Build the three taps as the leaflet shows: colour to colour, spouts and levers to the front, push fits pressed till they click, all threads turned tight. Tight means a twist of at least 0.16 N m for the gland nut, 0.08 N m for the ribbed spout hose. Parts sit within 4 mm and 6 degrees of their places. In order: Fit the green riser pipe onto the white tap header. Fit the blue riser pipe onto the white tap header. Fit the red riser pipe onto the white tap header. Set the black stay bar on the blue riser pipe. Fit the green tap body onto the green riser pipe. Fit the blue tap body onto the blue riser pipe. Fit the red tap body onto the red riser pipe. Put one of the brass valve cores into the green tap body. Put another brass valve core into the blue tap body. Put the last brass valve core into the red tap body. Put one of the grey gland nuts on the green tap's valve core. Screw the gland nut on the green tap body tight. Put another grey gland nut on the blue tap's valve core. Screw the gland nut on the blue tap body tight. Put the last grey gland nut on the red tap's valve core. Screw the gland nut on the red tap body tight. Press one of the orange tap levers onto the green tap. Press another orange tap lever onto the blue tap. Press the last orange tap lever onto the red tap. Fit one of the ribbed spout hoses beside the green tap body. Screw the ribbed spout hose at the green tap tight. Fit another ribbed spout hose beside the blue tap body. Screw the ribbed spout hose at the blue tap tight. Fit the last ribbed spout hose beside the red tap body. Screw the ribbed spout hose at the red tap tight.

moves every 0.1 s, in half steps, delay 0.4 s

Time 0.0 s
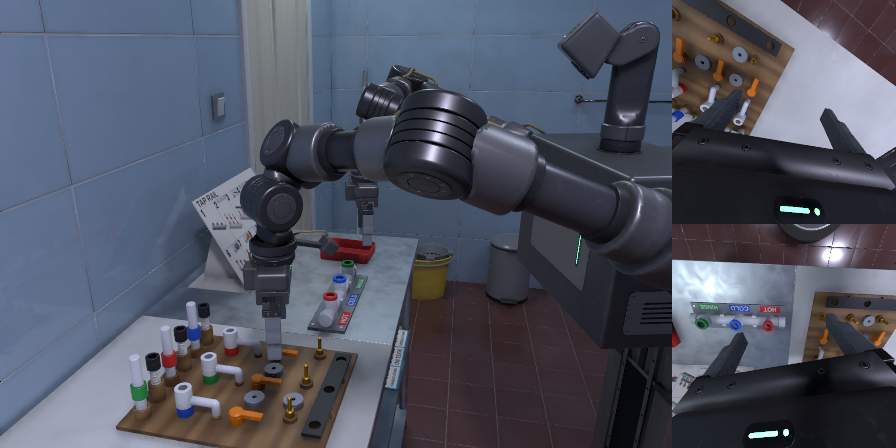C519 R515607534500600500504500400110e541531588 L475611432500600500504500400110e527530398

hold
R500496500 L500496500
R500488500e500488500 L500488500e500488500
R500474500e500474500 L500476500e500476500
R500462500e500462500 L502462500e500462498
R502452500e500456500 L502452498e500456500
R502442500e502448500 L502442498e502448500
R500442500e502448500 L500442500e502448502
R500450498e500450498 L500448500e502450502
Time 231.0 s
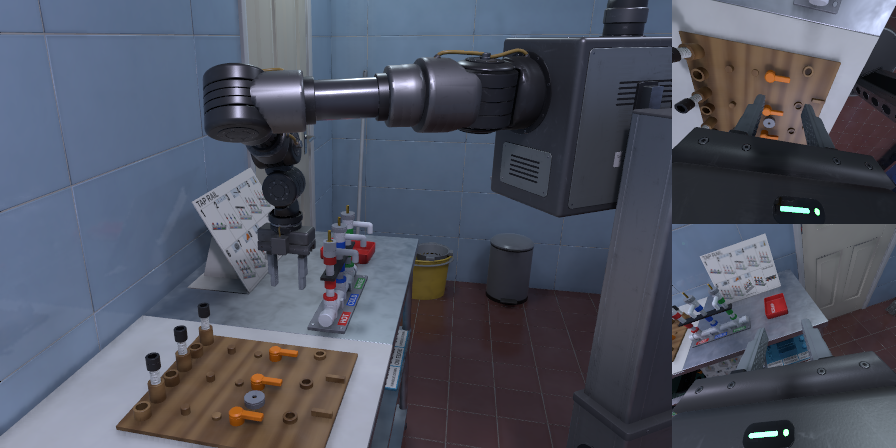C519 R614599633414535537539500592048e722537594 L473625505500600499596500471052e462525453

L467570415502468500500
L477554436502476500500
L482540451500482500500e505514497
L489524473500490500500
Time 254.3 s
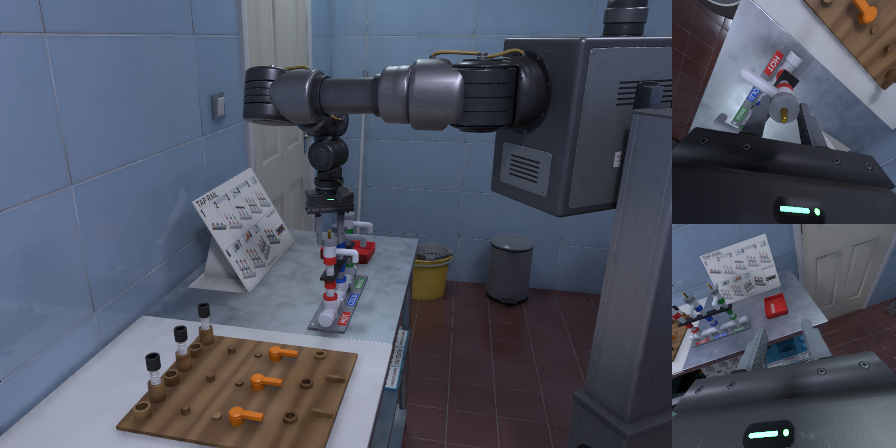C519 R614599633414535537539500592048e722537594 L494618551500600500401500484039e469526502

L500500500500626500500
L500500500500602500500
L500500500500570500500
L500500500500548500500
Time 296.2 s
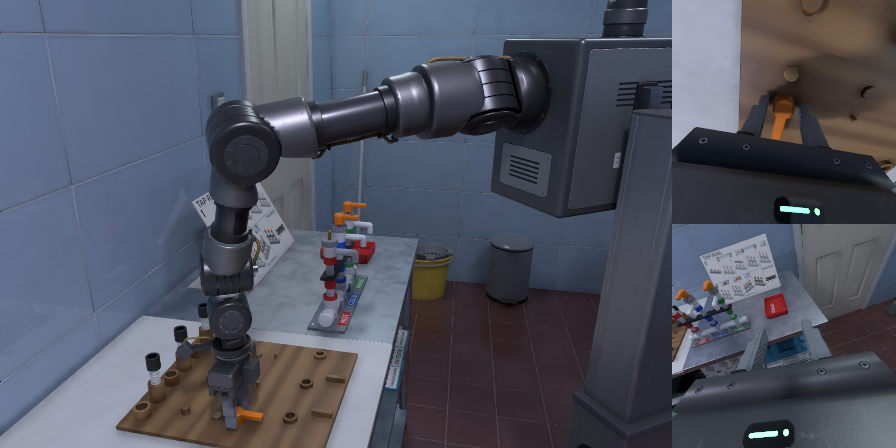C519 R614599633414535537539500592048e723537594 L452667453500600500523500597042e465536442

hold
R500500500 L500500500500500500460
L500500500500500500460
L500500500500500500464
hold
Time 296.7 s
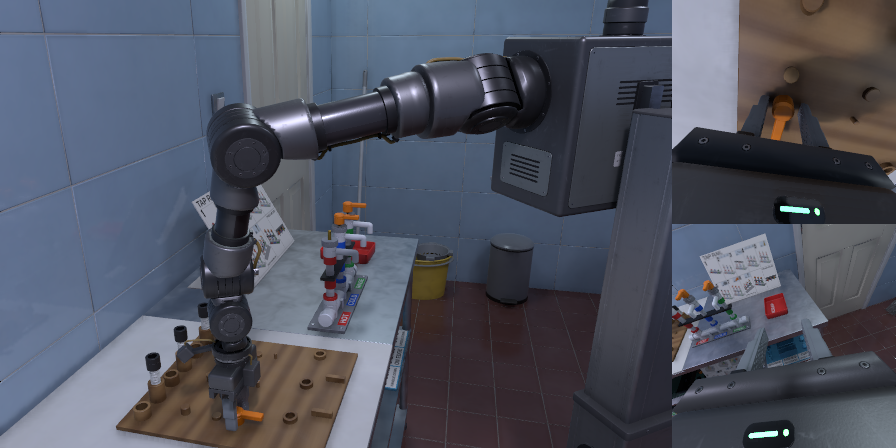C519 R614599634414535537539500592048e722537594 L452668453500600501523500597042e465537442

L500494500
L500482500
L503464505
L507448516
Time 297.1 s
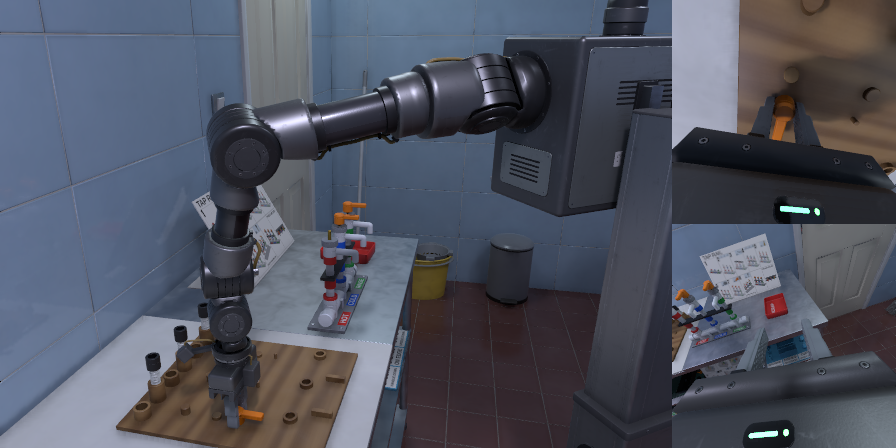C519 R614599634414535537539500592048e722537594 L452668453500600501523500597027e465537442

L514432532
L519418545
L528410559
L533406575
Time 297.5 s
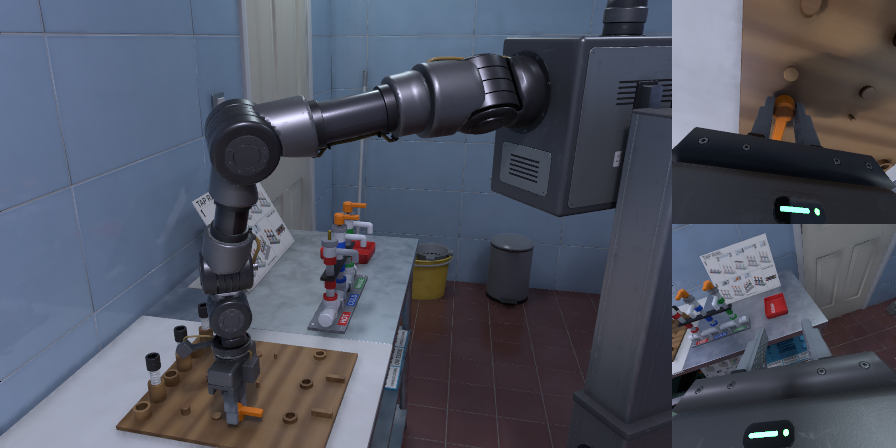C519 R614599634414535537539500592048e722537594 L452665453500600500523500597027e465535440

L539408586
L540408590
L539408592
L539408592
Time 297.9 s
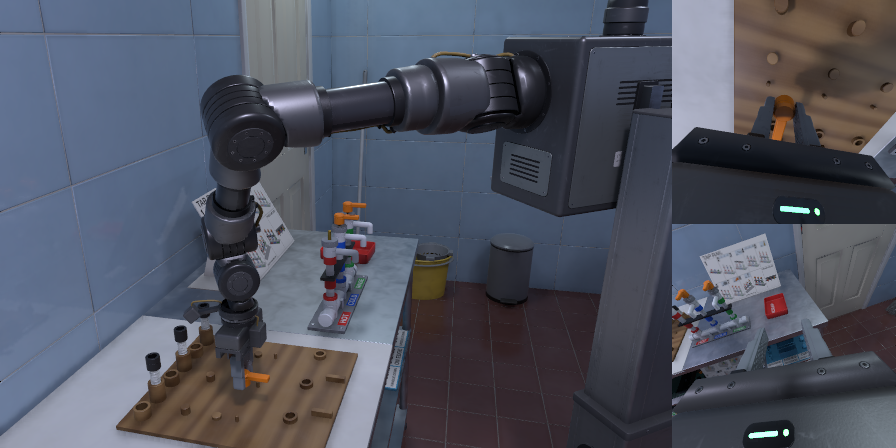C519 R614599633414534537539500592048e722537594 L455652460499600501523499597027e467527430

L541410593
L542414597
L544418600
L547424604
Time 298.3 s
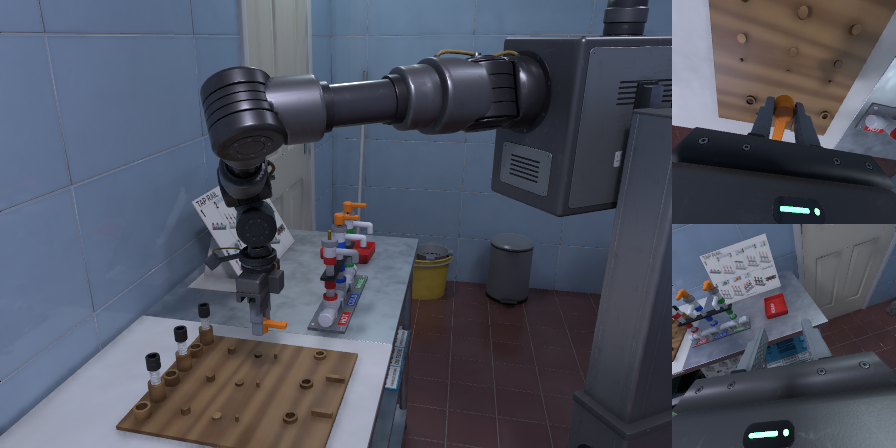C519 R614599634414534537539500592048e722537594 L463632478499600501523499597027e468525429

L548434609e478492612
Re500502500 L551446615e485474628
L552462618e495456638
L554476620e504442642
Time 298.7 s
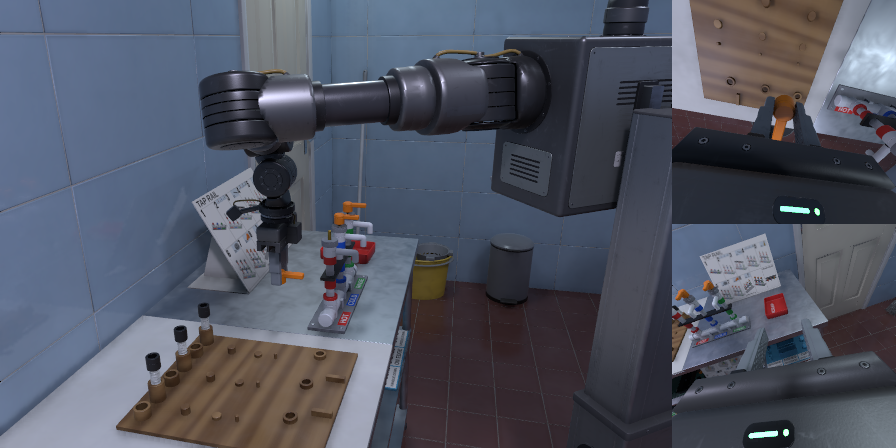C519 R614599633414534537539500592048e722537594 L470616494499600501523499597027e464525440

L554492618e516438643
L551506615e527448639
L545516604
L537522586
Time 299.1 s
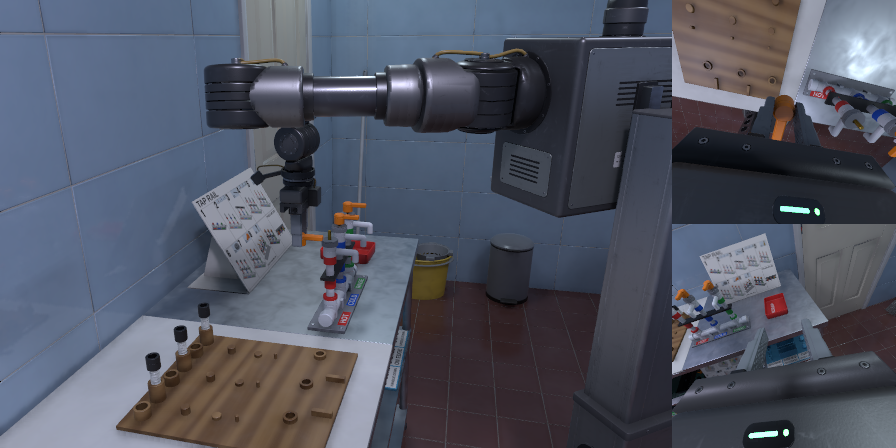C519 R614599633414535537539500592048e722537594 L480604518499600501523500597027e461521464

L529520564
L519518545
L511512525
hold
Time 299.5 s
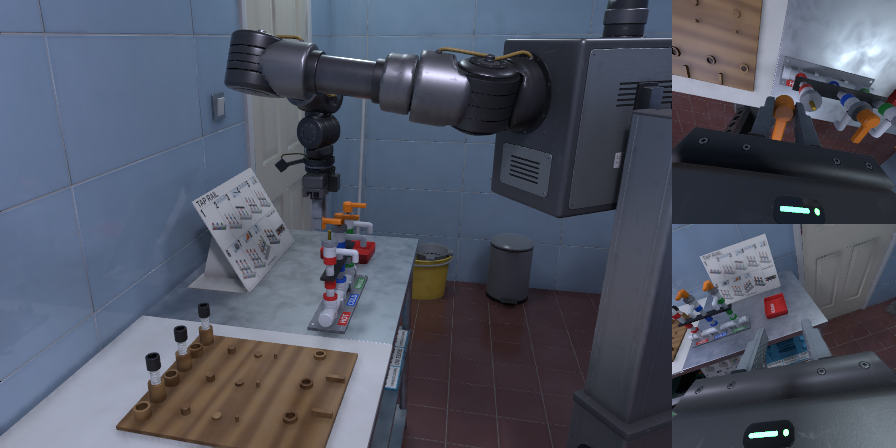C519 R614599634414535537539500592048e723537594 L490604541499600500523500597027e465511491

hold
hold
hold
hold
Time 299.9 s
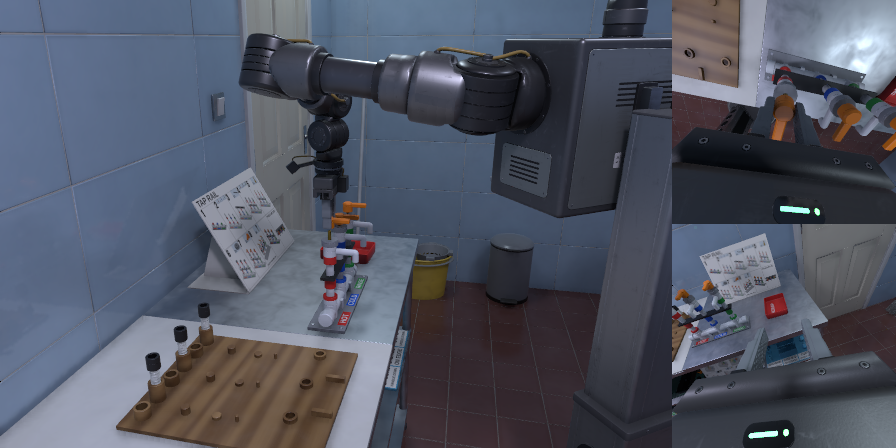C519 R614599634414535537539500592048e722537594 L494607550500600500523500597027e469513502

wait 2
L502502500
L502506498500498500500
L502510498
L500512498
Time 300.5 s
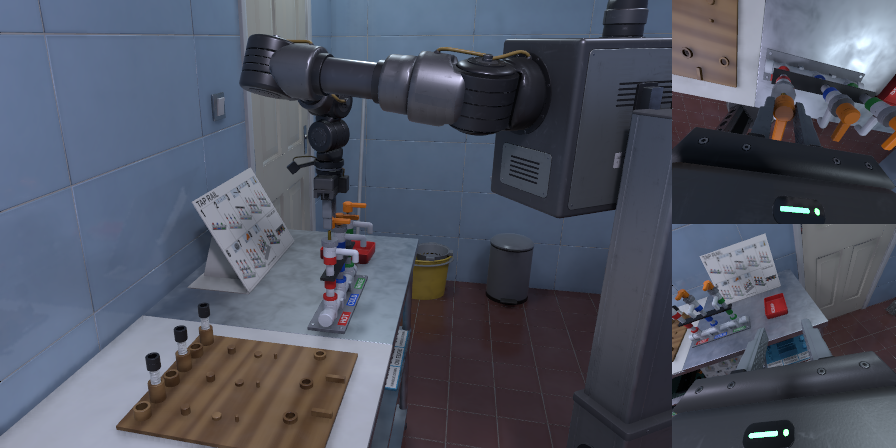C519 R614599634414535537539500592048e723537594 L494607551500600501523500597027e469513502

L500512500
L500512500
L500512500
L500514500
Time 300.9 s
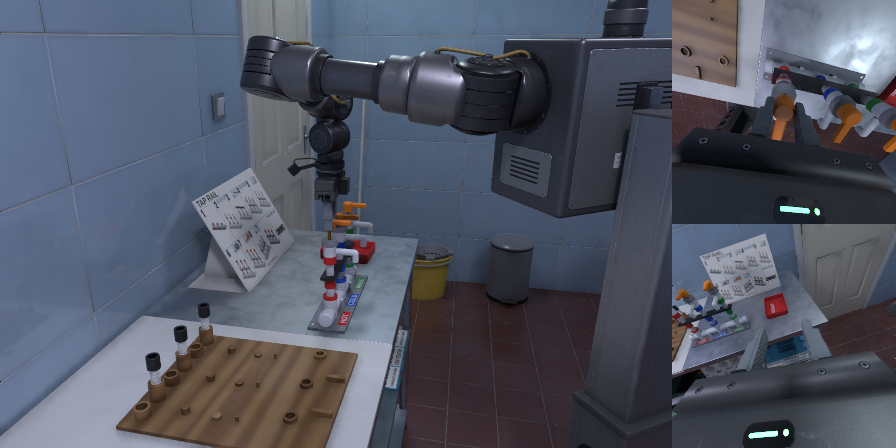C519 R614599634414535537539500592048e723537594 L495609551500600500522500598027e469514502

L500514500
L500512500
L500512500
L500512500
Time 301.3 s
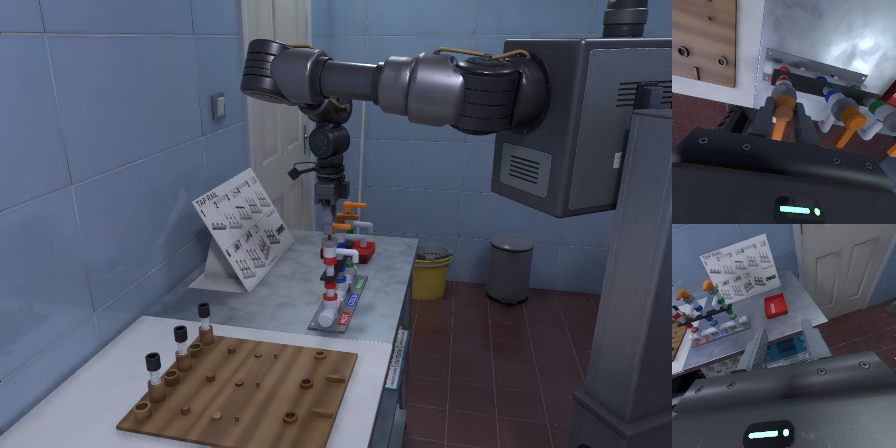C519 R614599634414535537539500592048e723537594 L495611551500600500522500597027e469515503

L500516500
L500520500
L500524500
L498530500
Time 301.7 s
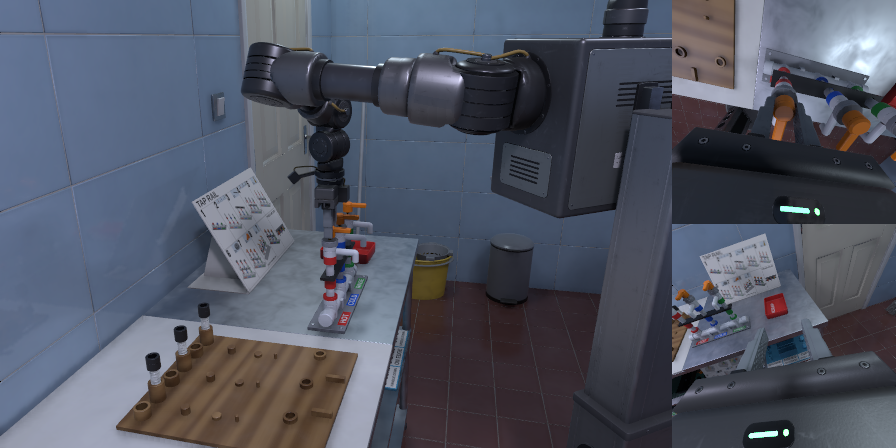C519 R614599634414535537539500592048e723537594 L495613551500600500522500598027e469517503

L498534500
L497502503500500500500
L498502502
R495502505 L498502502498500498500
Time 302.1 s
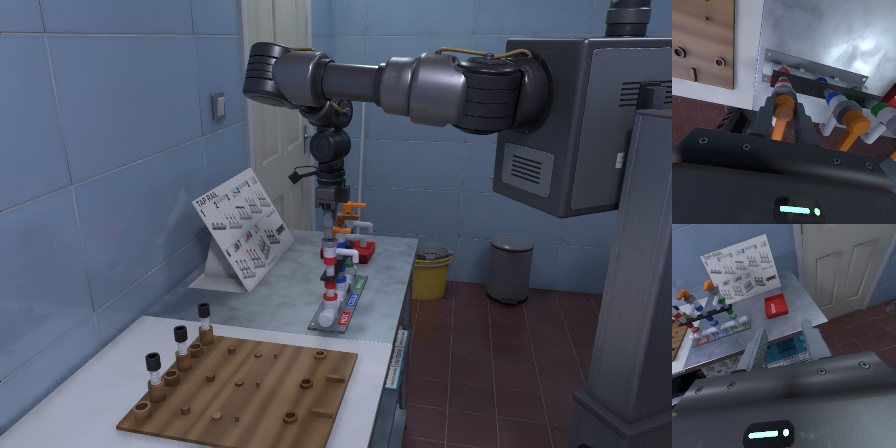C519 R615599633413534537539500592048e722537594 L495613551499600501522499598027e469517503

L500502502
hold
hold
L500502500
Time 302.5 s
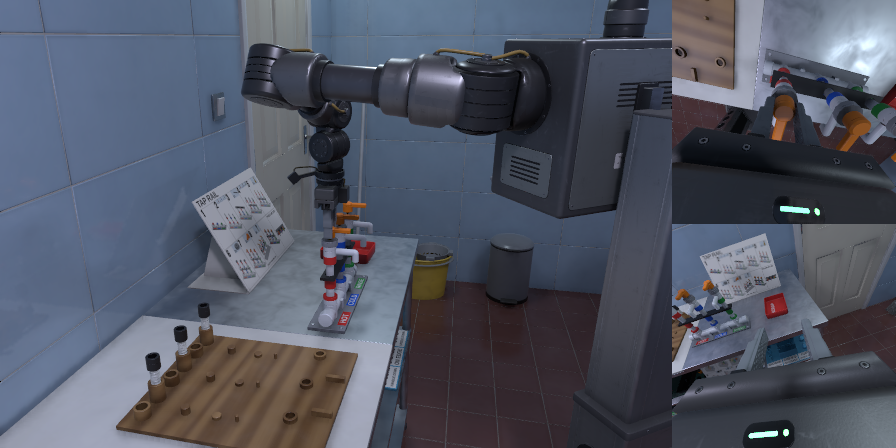C519 R614599634414535537539500592048e723537594 L495613551500600500522500598027e469517503

hold
L502500500
L502498500
hold
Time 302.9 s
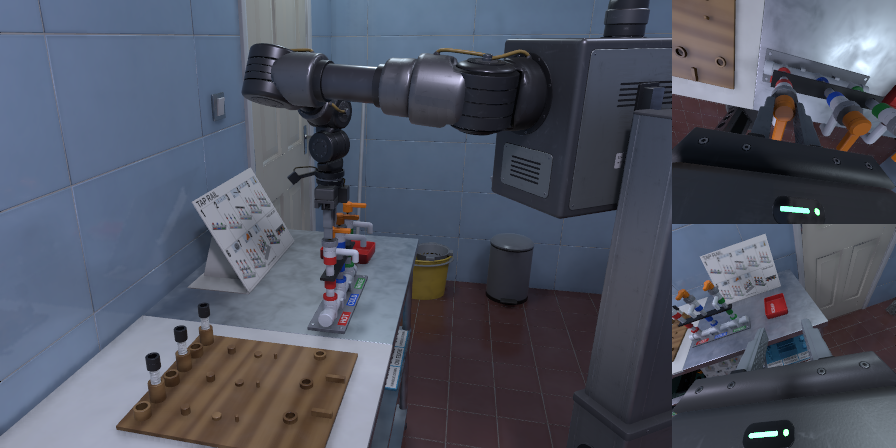C519 R614599633414534537539500592048e723537594 L495613551500600500522500598027e469517503

L500496502
hold
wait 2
L500500500
hold
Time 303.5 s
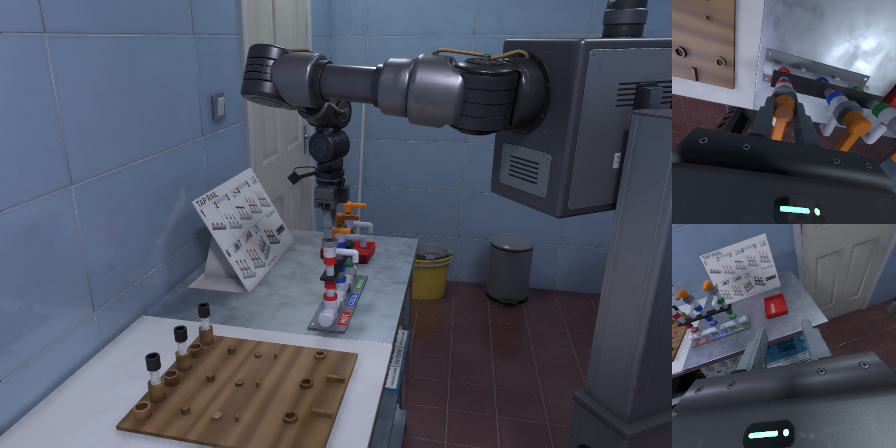C519 R614599634414535537539500592048e723537594 L495613551500600500522500598027e469517503

hold
hold
L500500500500500500515
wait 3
L500494498
L500482498
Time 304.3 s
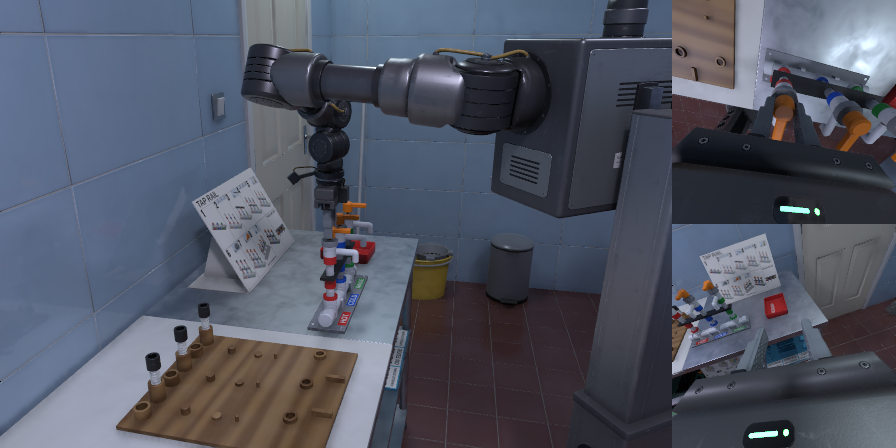C519 R614599634414535537539500592048e722537594 L495613551500600500522500598032e469517503

L496468499
L487460495500502502500
L472460488501504504500
L453464480503506507500
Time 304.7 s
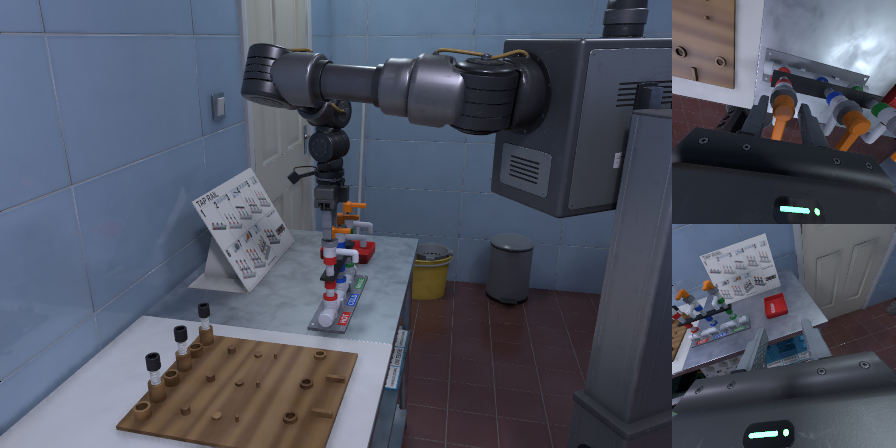C519 R614599634414535537539500592048e722537594 L495613551500600500522500598042e469517503

L431474471504508509500
L408492462504510511500
L395514457505510513500e480510432
L385534455507512516500e481518428
